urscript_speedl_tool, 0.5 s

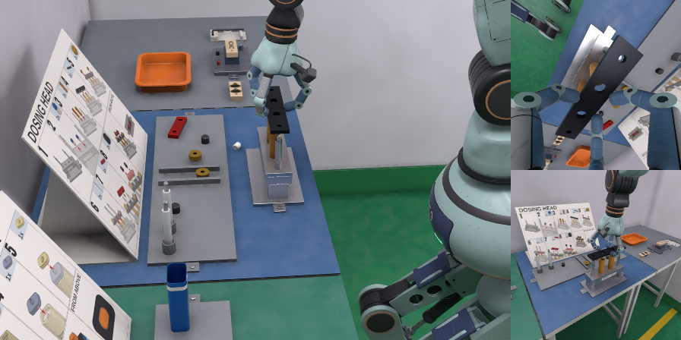R 33 658 1170, -11 99 -1, -99 -11 -12, 42, tips 0 -33 133, 24 15 132, -20 14 132. Camera 811, 0 56 83, 100 -1 0

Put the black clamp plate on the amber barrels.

speedl(in_tool([0.000, -0.003, 0.027, -0.01, 0.02, 0.00]), a=5)
rq_move(207)
set_thumb([0.000, 0.000, 0.000])
set_index([0.000, 0.000, 0.000])
set_middle([0.000, 0.000, 0.000])
